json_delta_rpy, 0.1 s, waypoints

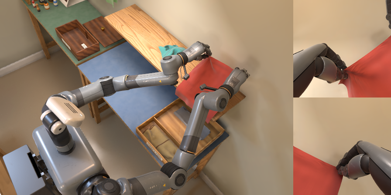R 840 -111 1393, 79 18 -58, 58 8 81, 0, tips 15 46 123, 24 51 125, 6 51 127, -13 47 121. L 822 74 1374, 82 -8 -57, -58 -2 -82, 0, tips 16 -39 125, 24 -55 126, 6 -53 127, -13 -48 121. Base. Camera 42 -456 2259, 36 44 -82, 82 -57 5

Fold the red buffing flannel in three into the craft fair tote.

{"right": {"position": {"x": 20.0, "y": 1.4, "z": -2.2}, "rotation": {"roll": -0.2, "pitch": 0.5, "yaw": 0.0}, "thumb": {"thumb_x": 6.4, "thumb_y": 30.6, "thumb_z": -16.4}, "index": {"index_x": -1.1, "index_y": -18.3, "index_z": -9.0}, "middle": {"middle_x": 0.0, "middle_y": -13.7, "middle_z": -7.8}, "ring": {"ring_x": 0.5, "ring_y": 0.0, "ring_z": 0.0}}, "left": {"position": {"x": 26.0, "y": 3.3, "z": 8.3}, "rotation": {"roll": 0.3, "pitch": 0.7, "yaw": 0.0}, "thumb": {"thumb_x": 5.7, "thumb_y": -35.9, "thumb_z": -18.5}, "index": {"index_x": -2.3, "index_y": 21.7, "index_z": -10.3}, "middle": {"middle_x": 0.0, "middle_y": 13.9, "middle_z": -7.7}, "ring": {"ring_x": -0.5, "ring_y": -0.6, "ring_z": 0.0}}}
